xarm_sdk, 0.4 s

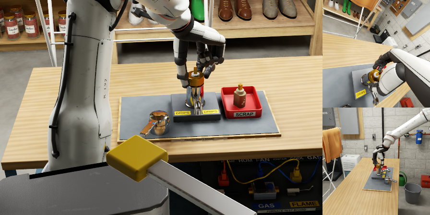R 594 -364 128, -2 0 -100, 59 -81 -1, 55, tips 22 28 177, 34 104 178, 8 104 178, -14 57 94, -31 55 84. Camera -642 7 858, 82 -18 -54, -24 -97 -3
arm.set_servo_cartesian([593.8, -363.9, 128.1, -179.4, 0.9, 36.2])
arm.set_gripper_position(341)
arm.move_thumb(21.7, 28.2, 176.5)
arm.move_index(33.9, 104.3, 178.1)
arm.move_middle(8.4, 104.2, 178.3)
arm.move_ring(-14.0, 57.2, 94.0)
arm.move_little(-30.6, 55.2, 84.5)

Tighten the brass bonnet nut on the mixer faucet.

arm.set_servo_cartesian([593.3, -364.5, 128.9, -179.5, 0.4, 51.7])
arm.move_thumb(21.8, 27.5, 176.6)
arm.move_middle(8.4, 104.7, 178.3)
arm.move_ring(-14.0, 57.2, 94.2)
arm.move_little(-30.3, 55.5, 84.6)
